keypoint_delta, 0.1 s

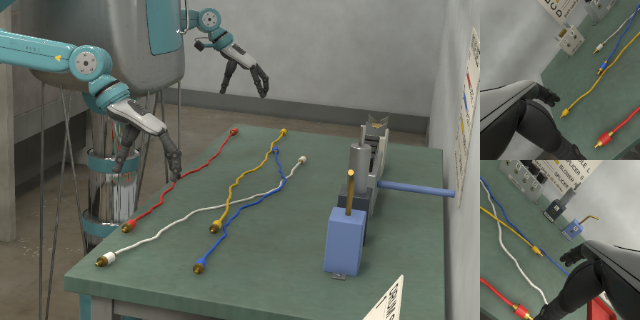R -148 445 1375, 3 100 -6, 96 -4 -27, 96, tips 15 -12 123, 21 106 124, 4 106 125. L 36 440 2139, 6 99 12, -97 3 24, 96, tips 15 12 123, 21 -106 124, 4 -106 125. Base. Camera 567, 2 29 96, 100 -6 0

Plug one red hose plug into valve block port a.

R491498496494497486495499490t500500500 L500500500 B500500500
